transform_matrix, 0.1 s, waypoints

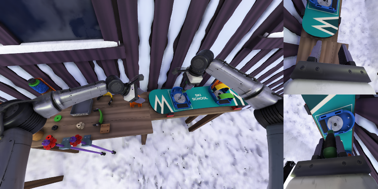R 576 -319 228, 0 0 -100, 100 -8 0, 29. L 536 -35 209, 0 -71 -71, -100 0 0, 50. Base. Head -6 55. Camera 232 -8 666, 57 -6 -82, -11 -99 0
right matrix: 0.077 0.997 0.003 0.576 0.997 -0.077 -0.004 -0.319 -0.003 0.003 -1.000 0.228; gripper: 0.029
left matrix: 0.003 -1.000 0.003 0.536 -0.707 -0.004 -0.707 -0.035 0.707 -0.001 -0.707 0.209; gripper: 0.050
base: 0.000 0.000 0.000
head: -0.107 0.960

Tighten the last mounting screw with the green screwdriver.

right matrix: -0.432 0.902 0.004 0.576 0.902 0.432 -0.002 -0.320 -0.003 0.003 -1.000 0.227; gripper: 0.000
left matrix: 0.003 -1.000 0.003 0.536 -0.707 -0.004 -0.707 -0.036 0.707 0.000 -0.707 0.207
head: -0.124 0.959
